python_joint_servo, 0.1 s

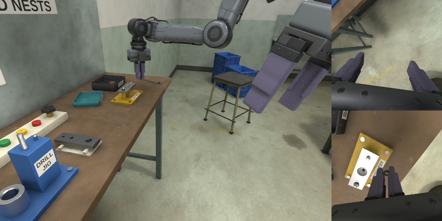R joints 14 3 60 87 -62 -102 -84, 356 -533 99, 0 0 -100, -100 7 0, 12. L joints 3 4 -22 123 35 -110 80, 426 129 250, 21 -22 -95, -98 -2 -22, 94. Torso joints 624. Camera 703 264 364, -47 -76 -46, -86 52 2
right.servo_j([0.242, 0.046, 1.054, 1.512, -1.079, -1.785, -1.470])
right.gripper.move(0.012)
left.servo_j([0.047, 0.069, -0.381, 2.139, 0.619, -1.928, 1.397])
left.gripper.move(0.094)
torso.move(0.624)

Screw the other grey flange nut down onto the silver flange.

right.servo_j([0.295, 0.161, 1.019, 1.346, -1.198, -1.752, -1.696])
right.gripper.move(0.000)
